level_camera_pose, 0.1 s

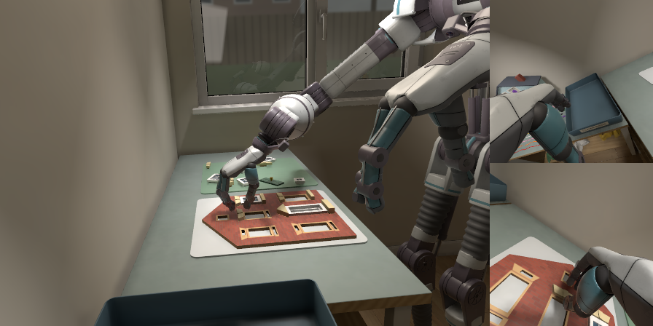R -34 365 899, -3 100 1, -100 -3 -7, 22, tips 22 36 153, 30 80 154, 6 79 154. L 200 136 376, 0 100 0, 95 0 30, 119, tips 21 13 152, 30 -130 154, 6 -130 154. Base. Camera 418, -1 26 96, 100 5 0
R492591475497600501400497493022t500500500i500500500m500500500 L550534344500600500595500530119t500500500i500500500m500500500 B500500500

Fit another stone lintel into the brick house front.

R491590478497600501400497493024t500499500i500501500m500501501
